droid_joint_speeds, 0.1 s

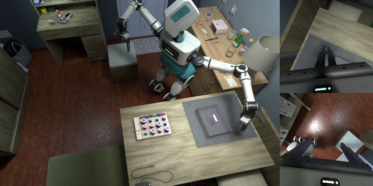R joints -15 124 29 107 -56 90 -150, 381 -355 251, 0 0 -100, 0 -100 0, 128. L joints 69 120 -73 75 -96 79 52, 121 829 150, -3 35 -94, 100 7 0, 11. Torso joints 303. Base. Camera 985 658 1375, -31 -40 -86, -78 62 -1

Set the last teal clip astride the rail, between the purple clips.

[0.00, 0.00, 0.00, 0.00, 0.00, 0.00, 0.00, 0.00, -0.01, 0.15, 0.19, 0.79, 0.04, 0.04, -0.04, 1.00, -0.001, 0.000, 0.000, 0.00]
